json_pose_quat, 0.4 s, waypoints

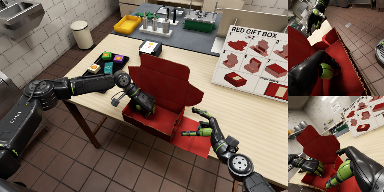R 513 -150 970, 10 94 -31, 99 -10 2, 96, tips 15 -11 123, 24 105 125, 6 106 126, -10 41 66, -22 39 59. L 532 54 867, 2 2 -100, -2 100 2, 0, tips 16 -40 124, 22 -48 125, 4 -47 123, -13 -51 122, -27 -53 109. Base. Camera 143 -159 1549, 56 31 -77, 42 -91 -5
{"right": {"position": [0.513, -0.150, 0.970], "rotation": [0.386, -0.598, -0.547, -0.441], "gripper": 0.096, "thumb": [0.015, -0.011, 0.123], "index": [0.024, 0.105, 0.125], "middle": [0.006, 0.106, 0.126], "ring": [-0.010, 0.041, 0.066], "little": [-0.022, 0.039, 0.059]}, "left": {"position": [0.532, 0.054, 0.867], "rotation": [0.008, -0.009, 1.000, 0.010], "gripper": 0.000, "thumb": [0.016, -0.040, 0.124], "index": [0.022, -0.048, 0.125], "middle": [0.004, -0.047, 0.123], "ring": [-0.013, -0.051, 0.122], "little": [-0.027, -0.053, 0.109]}, "base": [0.000, 0.000, 0.000]}

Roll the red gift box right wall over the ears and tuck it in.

{"right": {"position": [0.501, -0.183, 0.970], "rotation": [0.310, -0.562, -0.633, -0.432], "index": [0.024, 0.106, 0.125], "ring": [-0.010, 0.041, 0.065], "little": [-0.021, 0.039, 0.059]}, "left": {"position": [0.530, 0.052, 0.855], "rotation": [0.008, -0.007, 1.000, 0.007], "thumb": [0.019, -0.073, 0.108], "index": [0.020, -0.034, 0.118], "middle": [0.004, -0.042, 0.121]}, "base": [0.000, 0.000, -0.001]}
